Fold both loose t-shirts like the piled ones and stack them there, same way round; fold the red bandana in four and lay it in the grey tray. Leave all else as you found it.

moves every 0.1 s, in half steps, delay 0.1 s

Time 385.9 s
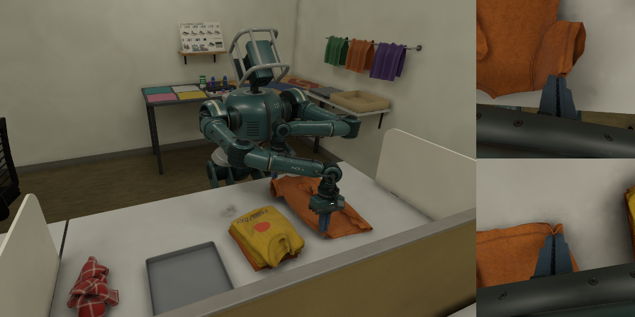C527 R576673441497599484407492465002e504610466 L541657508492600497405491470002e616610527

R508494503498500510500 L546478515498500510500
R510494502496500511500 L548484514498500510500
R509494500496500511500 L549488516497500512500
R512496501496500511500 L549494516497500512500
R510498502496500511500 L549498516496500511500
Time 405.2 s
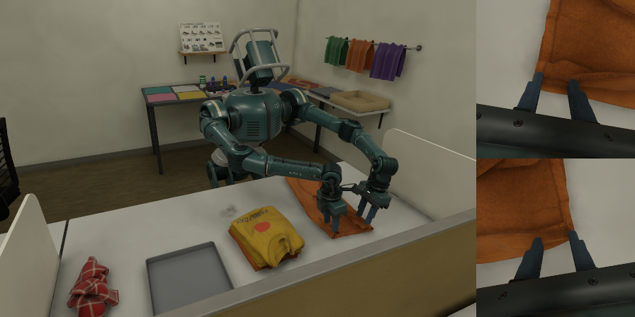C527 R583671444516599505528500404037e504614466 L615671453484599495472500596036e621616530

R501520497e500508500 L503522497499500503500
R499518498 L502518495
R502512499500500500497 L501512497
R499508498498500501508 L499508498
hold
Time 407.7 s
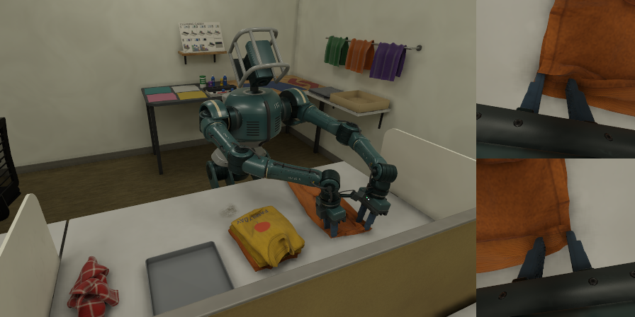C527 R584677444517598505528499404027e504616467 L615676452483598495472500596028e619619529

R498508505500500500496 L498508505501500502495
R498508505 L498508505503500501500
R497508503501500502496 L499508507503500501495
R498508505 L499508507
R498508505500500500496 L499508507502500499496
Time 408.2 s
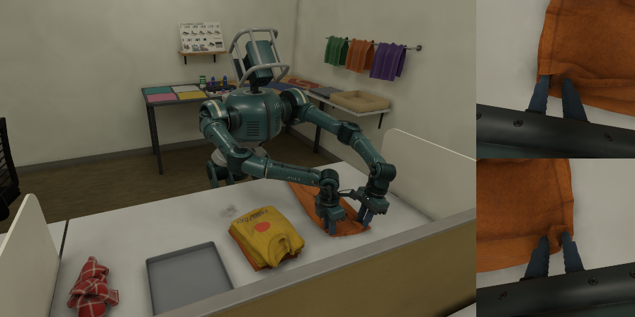C527 R583677445517598505528500404019e503617466 L615676453483598494472501596019e621619531

R498508505 L499508507
R498510505501500502495 L499508507501498502495
R498508505 L498508505
R498508505501500502497 L498508505503500501497
R498510505 L499508507
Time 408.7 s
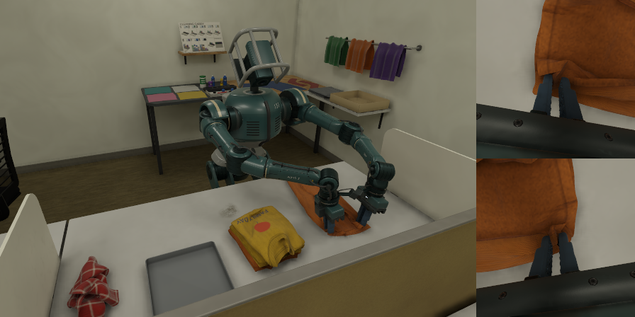C527 R583677446517598505528500404008e503617466 L614676454483598494471501596008e622620532

R498510505500500500497 L499508507502500499497
R496508506 L499508507
R496508506 L499508507
R498510505
R498510505 L498508505
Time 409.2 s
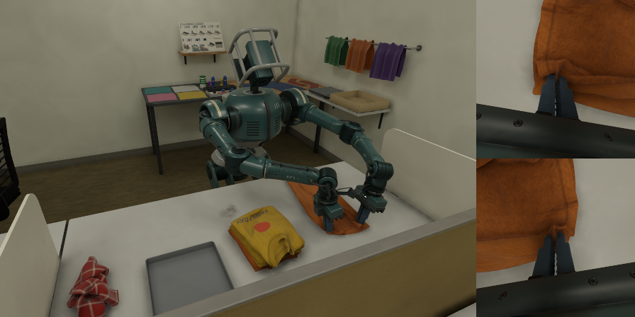C527 R583677447518598504528499404005e501617466 L614676455483598494471501596004e624620533

R497508503501500502490
hold
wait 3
R499498503 L501500502
R499484503 L499490503
R499474503 L499478503
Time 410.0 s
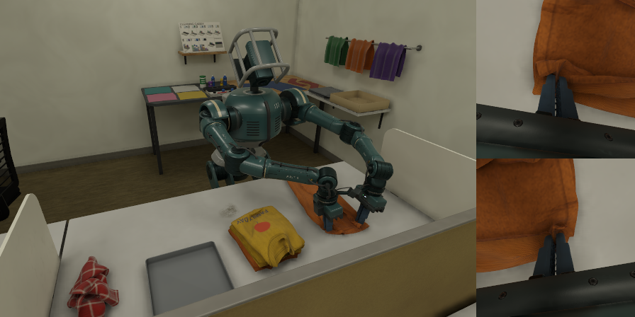C527 R583677448517598504528499404004e501616466 L614676456483598495471500596004e624620534

R499466503 L499468503
R498462505 L500462504
R497458508 L500458509
R497452512 L497452512
R496450515 L494450516
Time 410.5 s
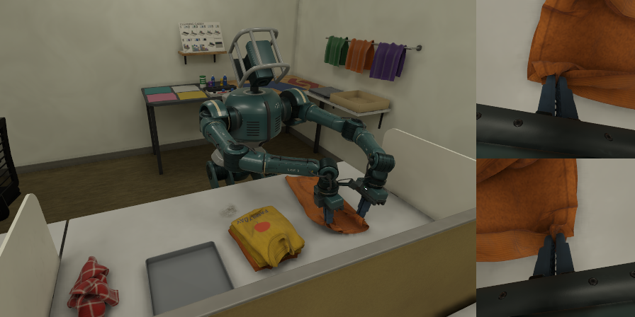C527 R582668449517598505528500404004e500612465 L614668457483598495471500596004e626616535

R496452519 L495452518
R494452520 L495452522
R493458523e492472497 L494456525
R493462523 L493462523
R496478515 L496478515
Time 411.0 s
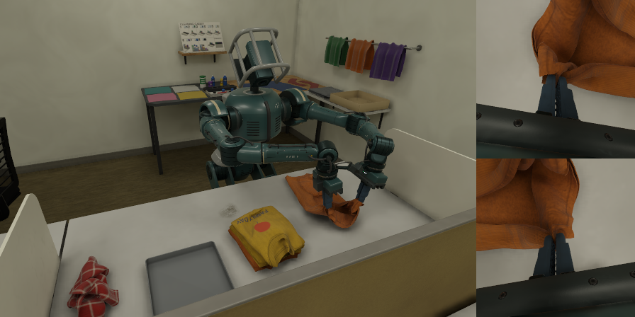C527 R581655454517598505528500404004e498606464 L612655462483598495471500596004e631611539

hold
hold
hold
hold
hold
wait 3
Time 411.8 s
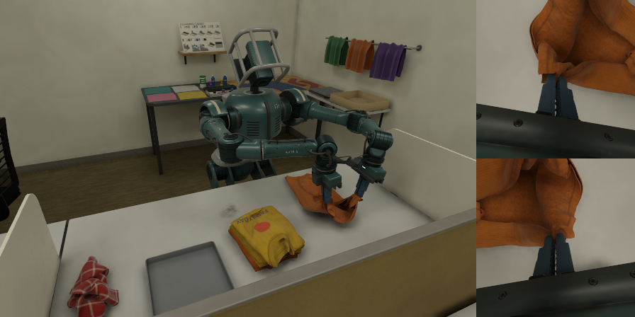C527 R580652456517598505529500404004e497604464 L611652464483598495471500596004e632610540

R502510490 L502510490
R504522481 L504520481498500501500
R505532478499500498500 L505532476
R506538480 L505538478
R506540480 L504542481
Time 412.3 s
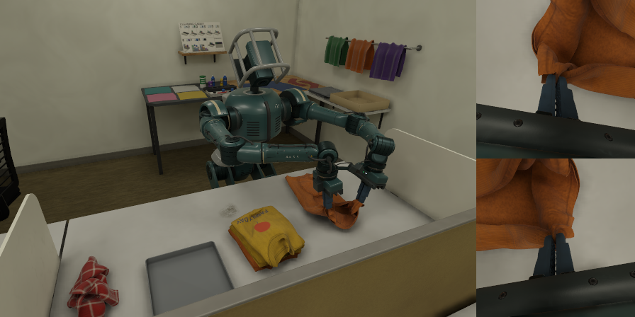C527 R581657452518598505528499404004e498606464 L612657460483598494471501596004e630611538

R505544482 L503542483
R505540487 L505542487
R504538489 L504538489
R502534490 L503536492
R502534495 L499532494
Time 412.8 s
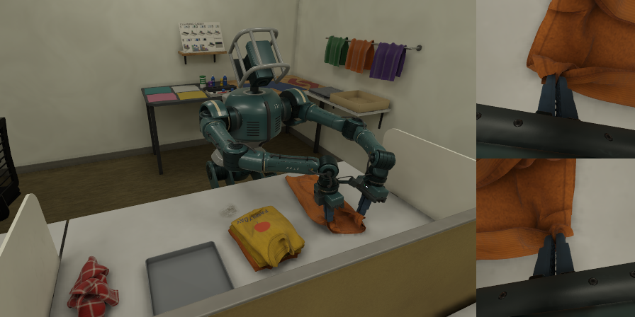C527 R582668448518598504528499404004e500612465 L613668457483598494471501596004e626616535

R501530497 L500530496
R501526497500500500510 L500526496499500498506
R502516490500500500506 L505516491
R505506482500500500510 L506506484500500500511
R505500482 L503500483
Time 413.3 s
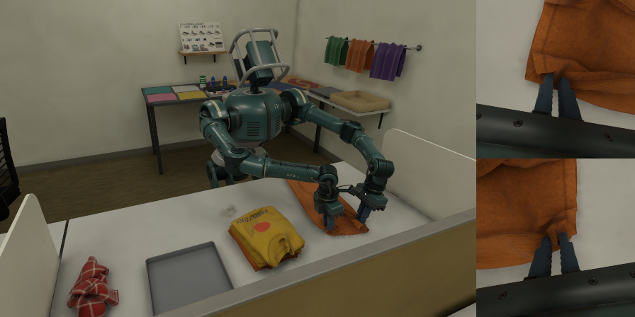C527 R583674446518598504528499404010e501616466 L614674455483598494471501596013e624619533

R503498488500500500519 L502498486500500500512
R504496489 L503498488
R504496489498500501507 L504498489500500500507
R502498490 L503498492
R503498492 L501496493
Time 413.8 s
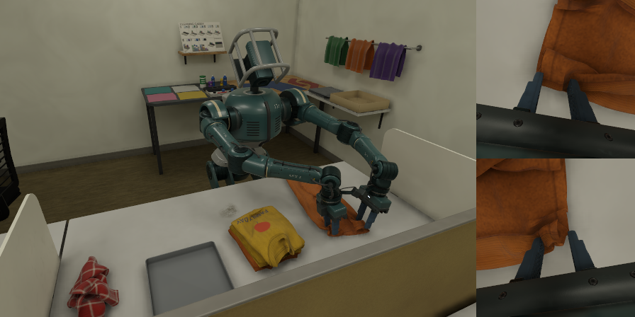C527 R584674443517598504528499404036e504616467 L615674451483598494472500596036e619618529

R502496495
R502494499 L499496498
R502486504e499486498 L498486501
R502478505 L495476502
R503470507 L493470503
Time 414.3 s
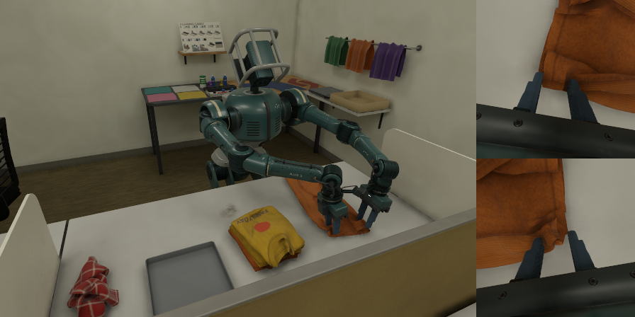C527 R584672443517598504528499404036e505615467 L615672451483598494472501596036e618617528

R504470509 L493472503
R502480505 L495480502
hold
hold
hold
R502500504 L502500504 B501500499
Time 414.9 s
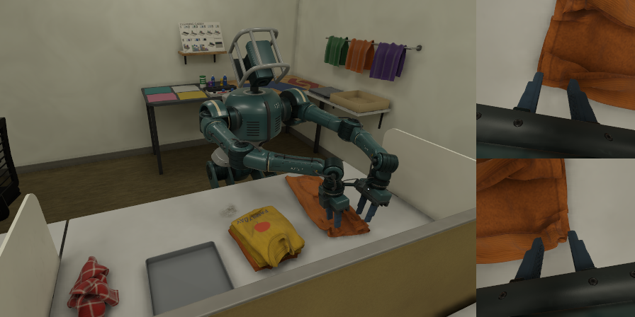C527 R585667444517598504528499404036e505612467 L613667451483598494471501596036e620614529

R506502513500498500500 L504502514500498500500 B504501495
R509502520500496500500 L506502524500496500500 B507502491
R509502525500496500500 L509502529500496500500 B509502488
R509500525500496500500 L509500529500496500500 B510502488
R506500519500496500500 L503500523500496500500 B508502491
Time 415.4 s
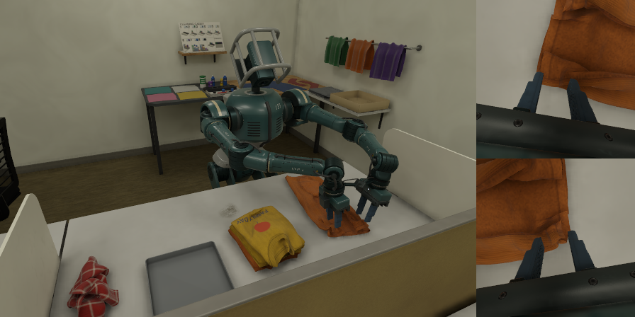C527 R585667444517598504528499404036e504612465 L613667451483598494472501596036e626615530

L503500512 B504501495
R500500504
hold
L500500500
hold
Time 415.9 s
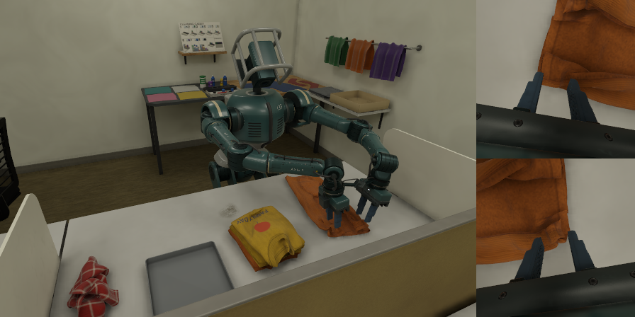C527 R585667444517598504528499404036e504612464 L613667451483598494472501596036e630616529

hold
R503502501503502501500 L500504496503500501500
R506506504505504502504 L500508491507502501503
R507512506508506503500 L500512489510502502500
R506514504510506502500 L500514489512502503504
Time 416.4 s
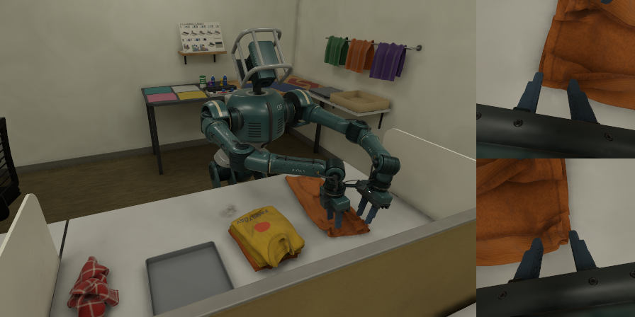C527 R586668444516598506526501404040e505612464 L613668450483598498472497596039e628616527

R506516504508504503500 L499516494510502502500
R503518501505504502500 L497518497505502502500
R503520501 L498520501
R501520502 L500520500
R500518500 L500518500
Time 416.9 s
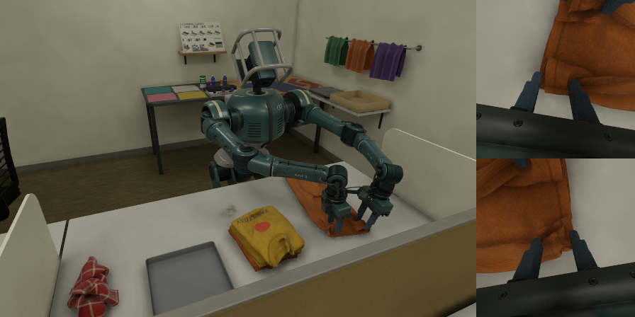C527 R587673445515598511523507403040e509615466 L613673449480598504474491596040e621617522

R499514498 L500514500
R500508500
R500504500
L500500500
hold
hold
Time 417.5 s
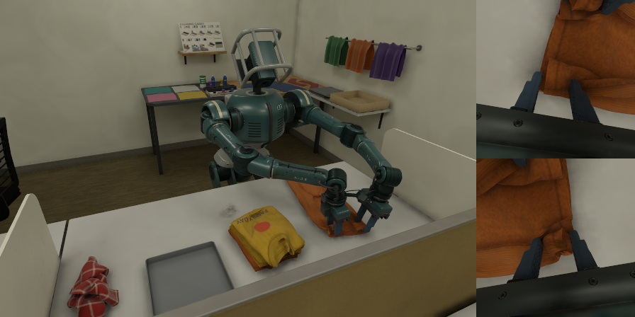C527 R587675445515598510523507403040e509617467 L613675449481598504474491596040e620618522

R501502502 L500504500
R503506501 L500506500
R503508501 L498508501
R500508500 L498508501
R500508500 L498508501
R500508500 L498508501
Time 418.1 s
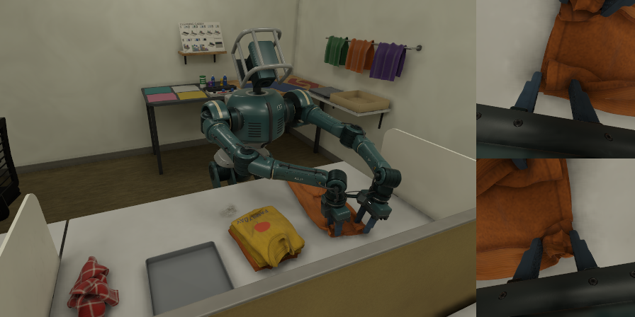C527 R587677445515598510523507403040e509617467 L613676449481598503474491596040e620619522

R503508501 L498508501
R503508501
R503510501
hold
R501508502 L498510501
hold
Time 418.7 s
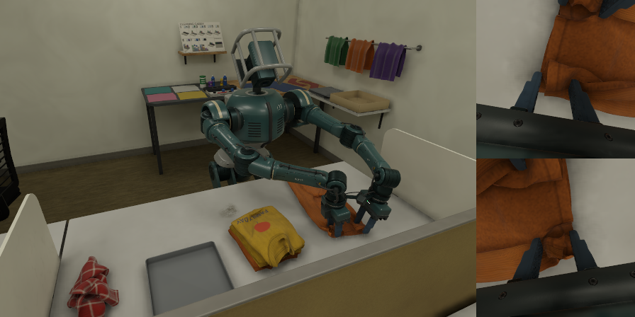C527 R587677445515598510523506403039e510618467 L613676449481598503474492596040e620619522

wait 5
R501508502502498499495 L498508501503500501495
R500508504 L499508503
R498508505503500501490 L498508505503500501490
R498508505503500503496 L499508507503500501496
R498508505503500501497 L498508505504500500497
